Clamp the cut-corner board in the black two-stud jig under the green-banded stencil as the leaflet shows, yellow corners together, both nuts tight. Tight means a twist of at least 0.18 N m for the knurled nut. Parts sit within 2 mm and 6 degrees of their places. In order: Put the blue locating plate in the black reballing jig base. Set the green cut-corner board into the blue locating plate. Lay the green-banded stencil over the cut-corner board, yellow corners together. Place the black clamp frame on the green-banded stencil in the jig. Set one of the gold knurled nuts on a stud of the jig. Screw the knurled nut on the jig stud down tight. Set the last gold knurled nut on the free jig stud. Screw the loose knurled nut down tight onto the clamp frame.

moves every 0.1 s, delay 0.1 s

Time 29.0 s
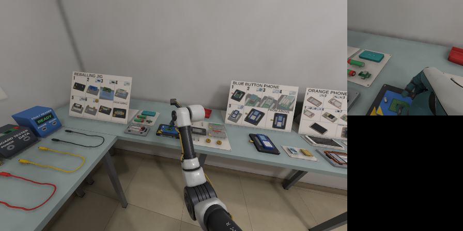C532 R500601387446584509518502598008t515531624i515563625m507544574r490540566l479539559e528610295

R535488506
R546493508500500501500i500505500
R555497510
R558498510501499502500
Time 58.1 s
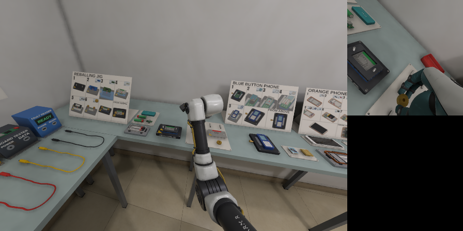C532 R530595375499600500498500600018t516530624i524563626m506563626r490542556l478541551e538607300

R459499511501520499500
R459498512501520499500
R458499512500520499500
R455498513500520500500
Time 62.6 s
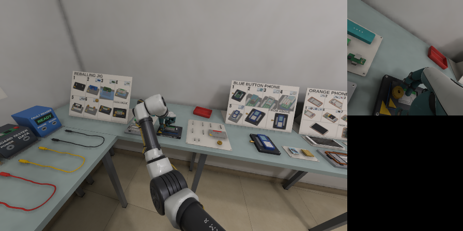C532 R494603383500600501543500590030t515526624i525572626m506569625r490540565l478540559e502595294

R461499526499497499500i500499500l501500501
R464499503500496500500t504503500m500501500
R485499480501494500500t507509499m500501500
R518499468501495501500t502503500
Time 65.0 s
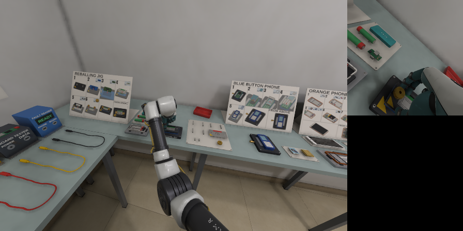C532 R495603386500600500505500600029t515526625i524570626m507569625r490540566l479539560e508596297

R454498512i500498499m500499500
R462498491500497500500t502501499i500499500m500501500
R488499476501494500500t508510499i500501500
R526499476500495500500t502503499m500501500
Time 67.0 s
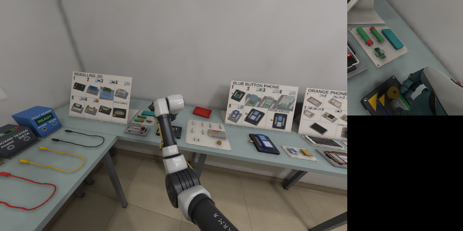C532 R496603388500600500482500598026t515526624i524568625m506567625r490540566l479539560e512597299

R476499511500487500500
R461498501
R460498486501494500500t501500500
R481498475501491501500t508507500
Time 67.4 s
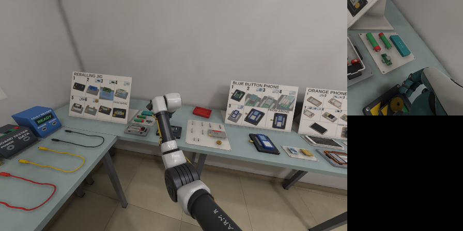C532 R486604390500600499470501595036t508517625i524568625m506568625r490540566l479539560e506593299

R515499477501488500500
R544499495500491500500t501502500
R544499514500494500500
R517499524499491500500t499500500m499492499
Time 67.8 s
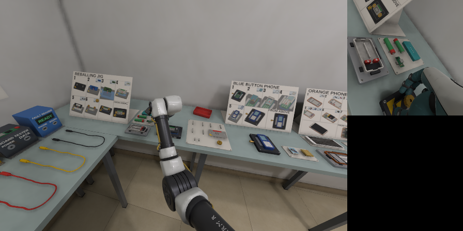C532 R489603385500600501458499591031t516526624i524568625m507576626r490540566l479539560e512598298

R483499517499488500500i498492499
R457497496500491500500i499497500
R460497478501494500500i500499500
R486498471501491501500t507506500
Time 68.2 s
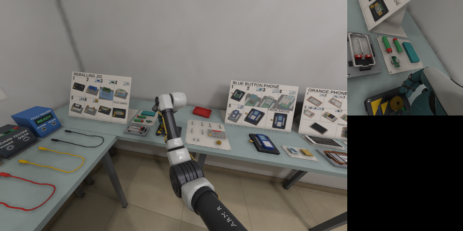C532 R488604391500600500448501585032t509520625i524567625m506568625r490540566l479539560e513592302

R521499483500488500500i500501500
R545500507500491500500
R540499524500494500500
R511499526499492499500
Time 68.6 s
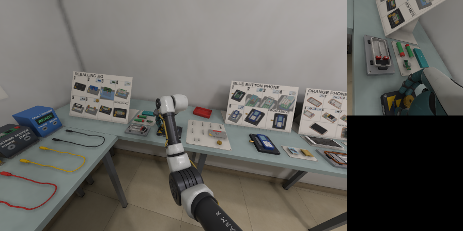C532 R492604387499600501436499577031t516526625i525572626m507573627r490540566l479539560e520595303

R478498511499488499500t499500500i498493499
R458497486500491500500
R466498469501494500500i500499500
R494498470501491501500t507506499
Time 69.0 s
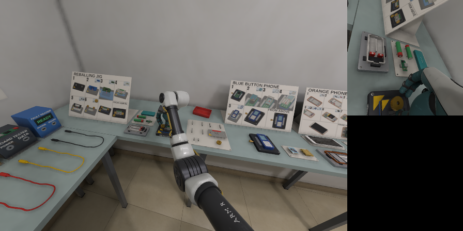C532 R485604388500600499428501569035t509518625i523567625m506568626r490540566l479539560e514592303

R525498489500488500500t505506499
R542499517500491500500t501501500
R532499533499494500500
R503499526500492500500
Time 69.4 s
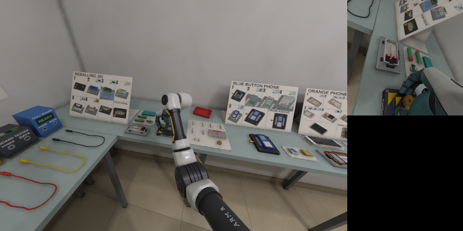C532 R491604386500600500420499559029t516526624i524567626m507574627r490540566l479539560e521594305

R475498505500489500500m500498499
R462498476501491500500
R475497463501494499500
R502498470500491500500t507507499
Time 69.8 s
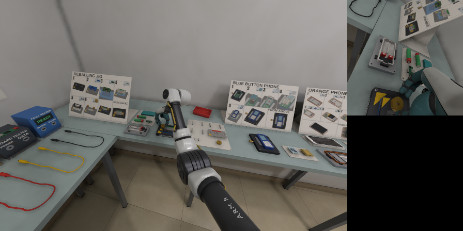C532 R485604387500600500413500549035t508517625i524568626m506568625r490540566l479539560e517590305

R524497493500488500500t505507499
R528499517499491500500t501502500
R516499530
R506499530500500500500t499499500
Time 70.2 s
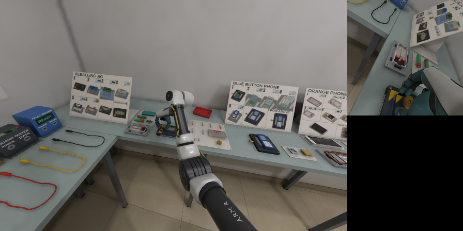C532 R490604385500600500407500538028t516527624i524568626m507572626r490540566l479539560e523589308

R497498508
R491498486
R491498481
R496498490
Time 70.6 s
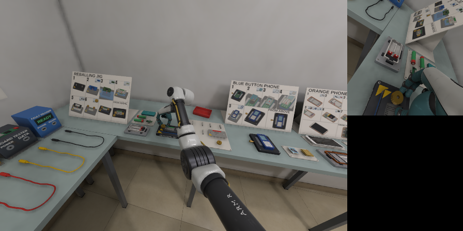C532 R490604389499600500407500537027t515526624i524568626m506568625r490540566l479539560e523583310

hold
hold
Rt500501500i500498500
Rt500505500i500494500m500496500
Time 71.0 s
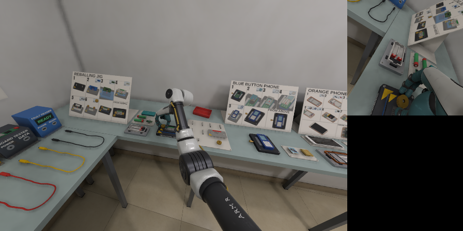C532 R489604388500600500407500538027t515526624i524568626m506568625r490540566l479539560e522586309

hold
Rt500505500i500494500m500496500
Rt500499500i500498500
Rt501511497i499494498m500495498r500500499l500500499
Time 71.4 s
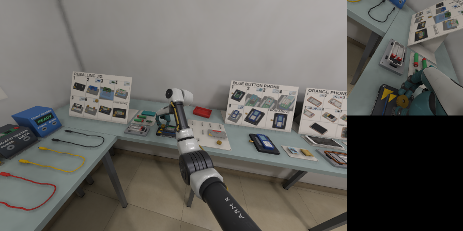C532 R489604388500600500407500538020t515528625i524562626m506565625r490540566l479539560e522586309

Rt502522493i498489496m499491496r500500497l500500497
Rt503530489i498486495m499488495
Rr500500497l501500497
R499498499500509500500i497485495m500488495r500500497l501501498
R500498499500522500500l501501498
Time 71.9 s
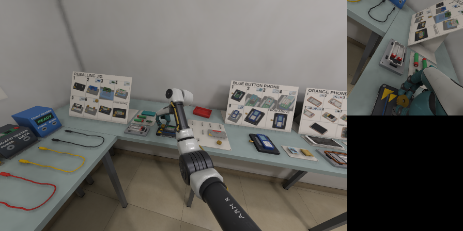C532 R489604388500600500407500538017t515530624i525561625m506563625r490540563l479540556e522586309

R500498499500533500500r500500497l500500498
R500498499500537500500
R500498500500537499500t505528489r500501497l500500498
R501498500500537499500
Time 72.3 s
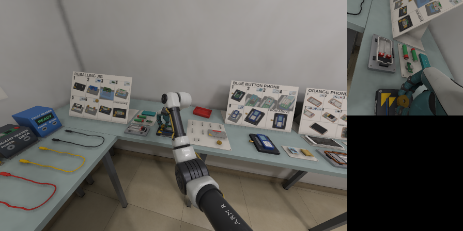C532 R489604388499600500427500569017t513530624i524560626m506563625r490540560l479540554e519593304

R501498499501535499500
R501498499501531499500t507528489r500501498l500501498
R501498499500528499500
R502498499500527499500
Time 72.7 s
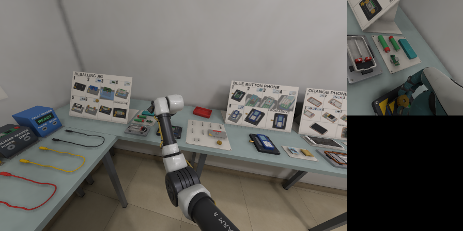C532 R489604388499600500466500594016t512531624i524560626m506564625r490541557l478541552e511597299

R502498499500521499500t509528489m499486494r500502499l500501500
hold
hold
hold
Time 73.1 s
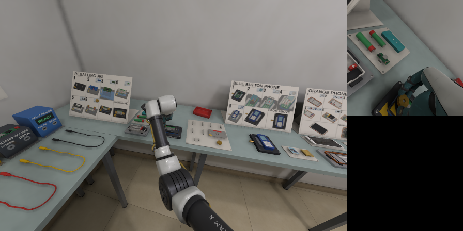C532 R490604388500600500492500600016t512531624i524561626m506564625r490543556l478542551e507596297

R502498499500507500500t510528489i497485494
R502498499500513500500
R502498499500517499500
R502498498500517499500
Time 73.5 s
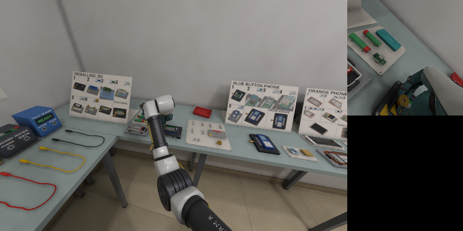C532 R489604388499600500506500600016t512531624i524560626m506564625r490543556l478542551e505595296

R502498498500517499500t511528489
R502498498499516500500
R502498498499511499500
hold
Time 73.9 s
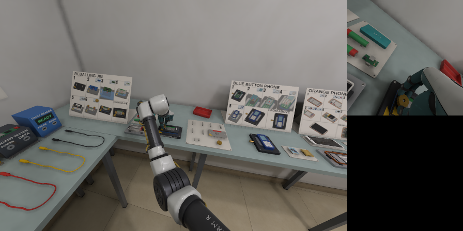C532 R490604388499600500524500597016t512531624i525560626m506564625r490543556l478542551e503594296

hold
Rt513528489
hold
R500498498500500500500
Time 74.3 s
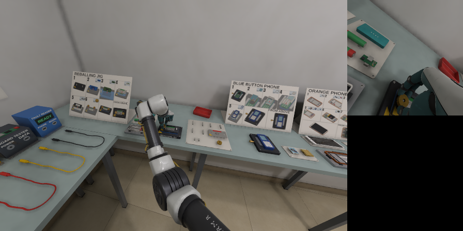C532 R490604388500600501526500597016t512531624i525561626m506564625r490543556l478542551e503593296

hold
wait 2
R500498499500500500500
hold
Rt514528489i496484494
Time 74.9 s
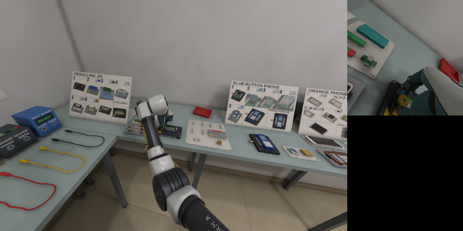C532 R489604388500600501525499597016t513531624i525560626m506564625r490543556l478542551e503593296

hold
R500498499500500500500
Rt504525490
R501498496t491512495i499489495m500489495
